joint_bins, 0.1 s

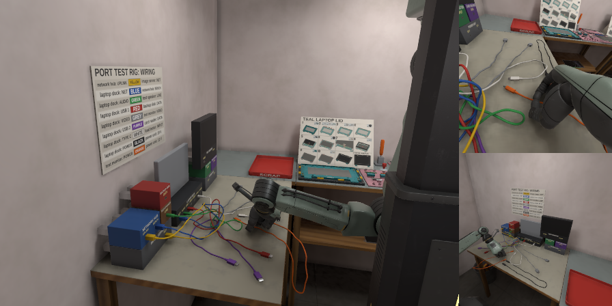R joints -94 3 101 -42 -99 118, 205 456 0, 14 40 -91, 91 -41 -4, 0, tips 23 46 129, 25 63 131, 8 54 76, -14 51 67. Torso joints 648. Base. Camera -743 310 545, 94 23 -27, 24 -97 1

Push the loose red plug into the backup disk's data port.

128 128 128 128 128 128 0 128 128 128 128 128 128 128 128 128 128 128 128 128 128 128 128
